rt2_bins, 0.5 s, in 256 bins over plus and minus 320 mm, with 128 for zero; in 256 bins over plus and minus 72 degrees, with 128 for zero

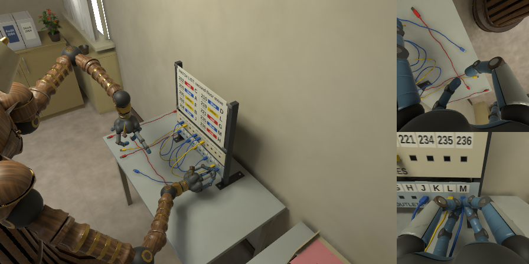R 886 -46 885, 98 17 -6, 8 -72 -69, 3, tips 0 -11 177, 12 0 177, 1 12 177, -11 -1 178. L 511 219 1027, 0 0 -100, -89 -46 0, 20, tips 0 20 163, 146 0 157, 0 -20 162, -144 0 159. Base. Camera 374 -921 2049, 33 68 -65, 91 -42 2

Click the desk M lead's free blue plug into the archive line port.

0 128 128 128 128 128 128 218 128 123 129 133 128 130 128 134 130 122 128 130 128 128 128 128 128 128 228 128 128 128 128 128 128 128 128 128 128 128 128 128 128 128
